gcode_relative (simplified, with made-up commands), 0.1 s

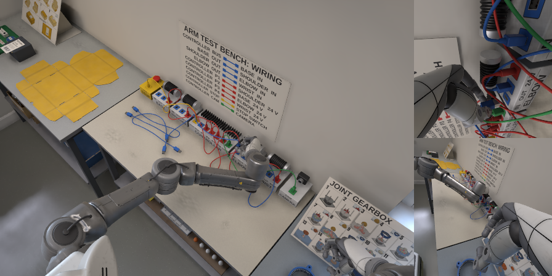R 562 -332 1121, -25 23 -94, 68 74 0, 10, tips 17 32 122, 18 70 124, 6 47 80, -11 43 71. L 839 191 908, -1 82 -57, -100 -1 1, 2, tips 17 -38 134, 17 -64 134, 7 -48 67, -11 -47 60. Base. Camera 129 -274 2058, 45 41 -79, 68 -73 0

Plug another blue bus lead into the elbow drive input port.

T2 G91 G1 X2.0 Y0.2 Z-2.9 A0.0 B0.0 C0.0 S0.0
